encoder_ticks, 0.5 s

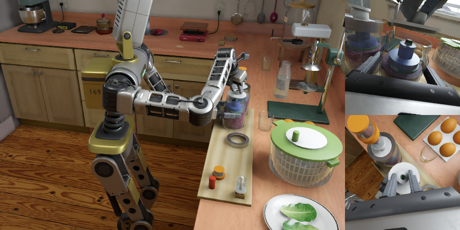R joints 84 11 -66 88 -109 83 21, 505 75 1107, 33 40 -86, 78 -63 0, 28. L joints 22 16 -55 114 -49 -76 -114, 504 76 1008, 99 14 -9, 14 -99 0, 100. Torso joints 447. Base. Camera 334 -1221 1703, -7 87 -49, 100 9 0
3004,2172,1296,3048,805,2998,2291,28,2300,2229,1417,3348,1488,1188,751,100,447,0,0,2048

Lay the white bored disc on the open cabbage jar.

2985,2175,1285,3054,790,2979,2293,0,2300,2230,1417,3348,1489,1189,751,90,447,0,0,2048
